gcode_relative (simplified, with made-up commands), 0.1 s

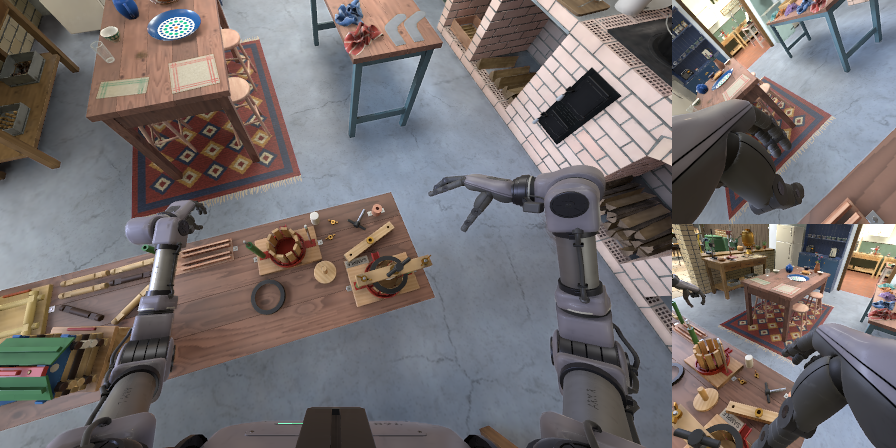R 461 -292 459, -25 42 -87, 86 52 0, 96, tips 15 -12 123, 26 105 124, 5 106 125, -16 106 122, -40 102 103. L 529 494 225, 3 -1 -100, -100 -7 -3, 41, tips 15 -19 124, 23 -75 125, 5 -75 125, -11 -40 66, -27 -38 60. Base. Head 0 69. Camera 216 0 981, 36 0 -93, 0 -100 0

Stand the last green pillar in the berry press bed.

T2 G91 G1 X-10.3 Y24.8 Z-0.6 A0.1 B0.2 C5.4 S41.7
